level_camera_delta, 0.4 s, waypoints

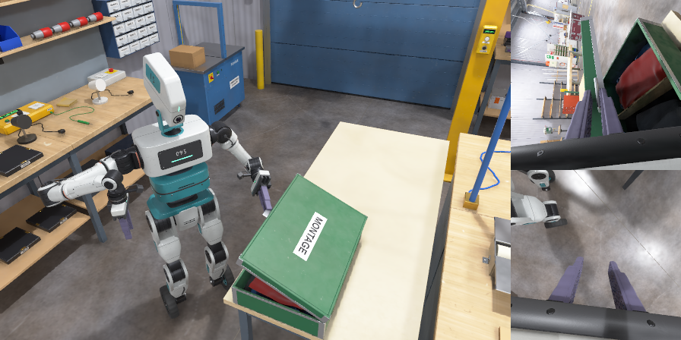R -554 1052 1115, 0 100 0, 18 0 -98, 45. L 9 1047 1218, 20 26 -94, -35 92 18, 14. Base. Camera 1319, -2 57 82, 100 4 0

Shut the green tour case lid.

R500500500 L485540508494500489499 B500500500
